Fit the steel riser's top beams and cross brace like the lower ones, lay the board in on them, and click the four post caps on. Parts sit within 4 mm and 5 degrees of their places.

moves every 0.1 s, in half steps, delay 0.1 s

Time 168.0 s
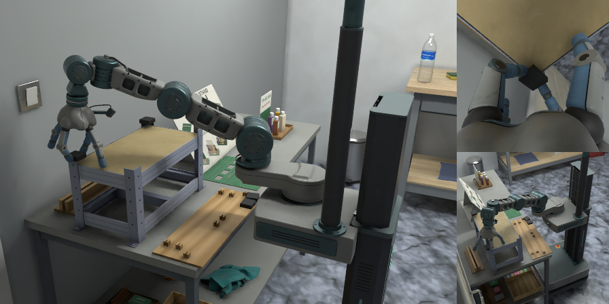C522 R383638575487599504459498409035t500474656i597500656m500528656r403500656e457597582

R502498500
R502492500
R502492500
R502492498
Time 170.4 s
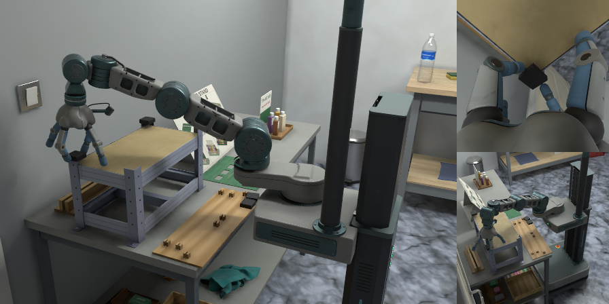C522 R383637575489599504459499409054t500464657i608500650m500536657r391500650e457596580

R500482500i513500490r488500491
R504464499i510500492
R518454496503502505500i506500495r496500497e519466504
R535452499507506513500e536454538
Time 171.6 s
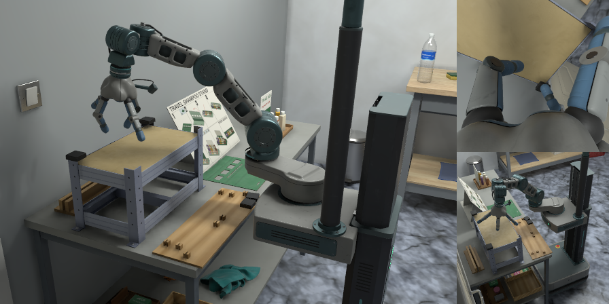C522 R422615586487599507423495436054t500464658i624500638m500537657r376500638e491571599

R610476539492538491500
R586482530494530491500
R557490519496520493500
R531498510499512496500
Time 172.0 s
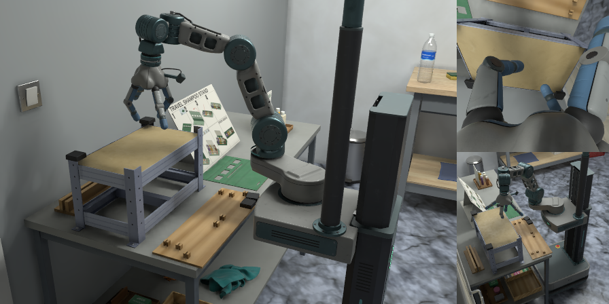C522 R440611592492600506412495454054t500464658i624500638m500537657r376500638e510563603

hold
hold
hold
hold
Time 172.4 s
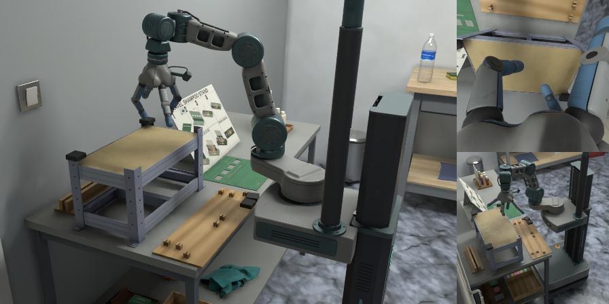C522 R442611592493600506410496457054t500464658i624500638m500537657r376500638e511563603

B494500500
B481500500
B468500500
B466500500
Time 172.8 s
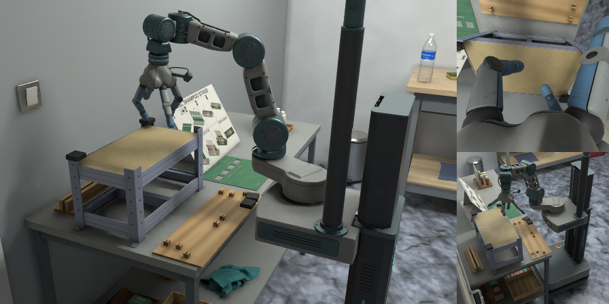C522 R446611591494600506410497457054t500464658i624500638m500537657r376500638e518563600

B476500501
hold
hold
hold
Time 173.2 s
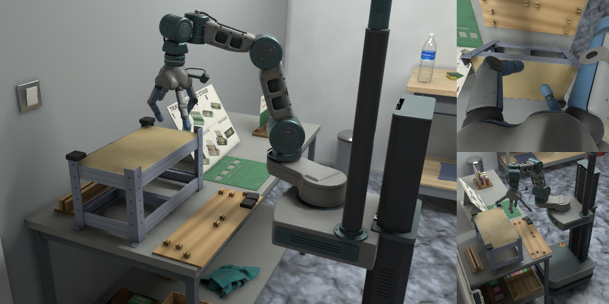C522 R455611587493600506410496457054t500464658i624500638m500537657r376500638e523563597

hold
hold
hold
hold
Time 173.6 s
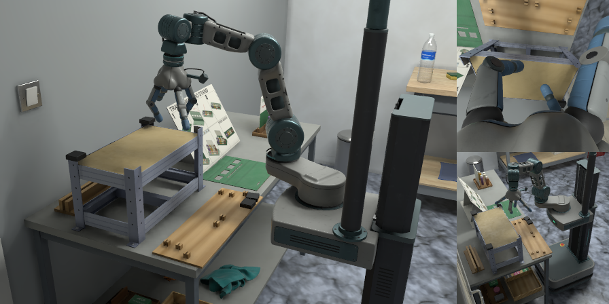C522 R454611587493600506410496457054t500464658i624500638m500537657r376500638e523563597

hold
R516504499494508501500
R533510499489516504500
R549516502485524505500
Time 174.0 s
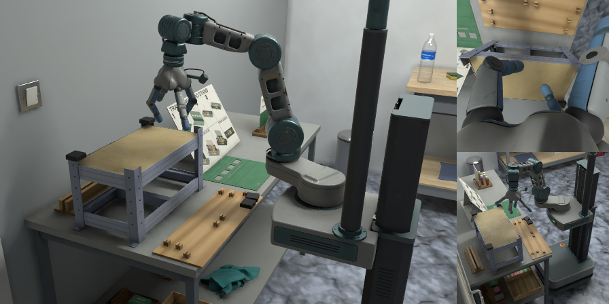C522 R456612586493600503408495460054t500464658i624500638m500537657r376500638e527562599

R558520503481528506500e556506546
R562526502478530504500e564514546
R568530503478532502500e582516534
R572538502478532500500
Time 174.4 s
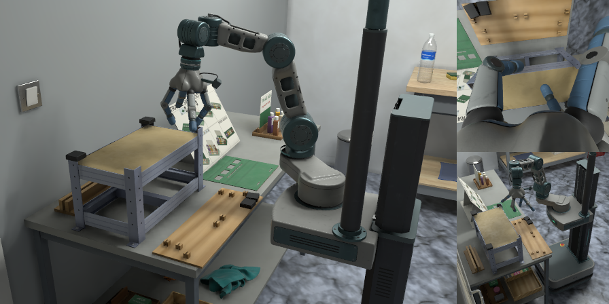C522 R468615587488599493403487481054t500464658i624500638m500537657r376500638e541565607

R576542503478534500500e618498500
R582552510479536498500e625486491
R590568520481538496500
R591584528486538493500
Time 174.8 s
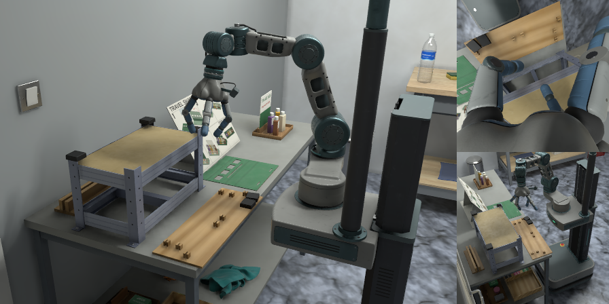C522 R484625587485597482401486508054t500464658i624500638m500537657r376500638e566563605

R584594534494534489500
R573600538503526487500
R562606543511520485500
R556608546517516484500
